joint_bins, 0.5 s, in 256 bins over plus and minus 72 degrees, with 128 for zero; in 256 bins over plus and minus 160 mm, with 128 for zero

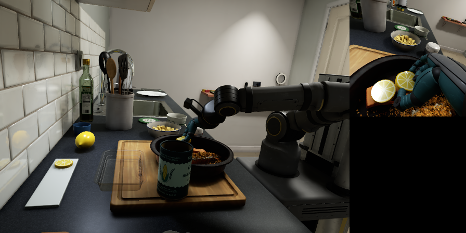R joints -99 60 -97 122 18 55 112, 426 5 74, 48 -14 -87, -29 -96 0, 26, tips 13 13 90, 13 67 92, 5 37 61. Torso joints 521. Base. Camera 604 654 314, -21 -95 -24, -98 20 9

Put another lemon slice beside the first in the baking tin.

129 130 133 131 131 125 130 80 128 128 128 128 128 128 128 128 128 128 128 128 128
